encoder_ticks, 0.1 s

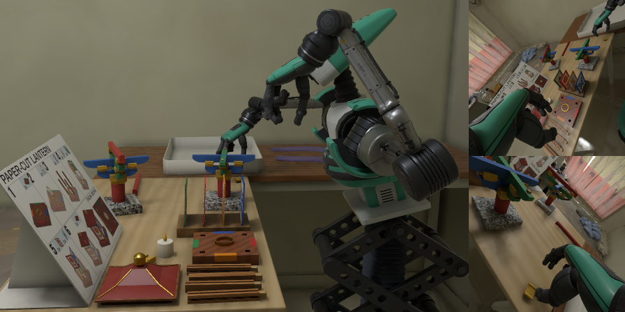R joints 107 104 -88 135 89 -55 6, 430 -310 81, 1 0 -100, 90 43 1, 46, tips 15 16 125, 24 77 126, 6 77 125, -10 40 66, -21 39 59. L joints 135 102 -58 118 122 -107 2, 299 372 335, 0 -1 -100, -87 50 0, 30, tips 15 -24 124, 23 -69 126, 6 -69 125, -10 -40 66, -21 -39 60. Torso joints 136. Base. Camera 392 1473 498, 2 -98 -22, -100 -2 0
3269,3233,1045,3582,3055,1417,2117,46,15,16,125,24,77,126,6,77,125,-10,40,66,-21,39,59,3580,3205,1384,3393,3437,834,2065,30,15,-24,124,23,-69,126,6,-69,125,-10,-40,66,-21,-39,60,136,0,0,2048

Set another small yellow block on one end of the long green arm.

3266,3285,998,3612,2991,1447,2155,46,15,16,125,24,77,126,6,77,125,-10,40,65,-22,39,60,3579,3204,1384,3393,3436,835,2065,30,15,-24,125,23,-69,126,6,-69,125,-10,-40,65,-21,-39,59,136,0,0,2048
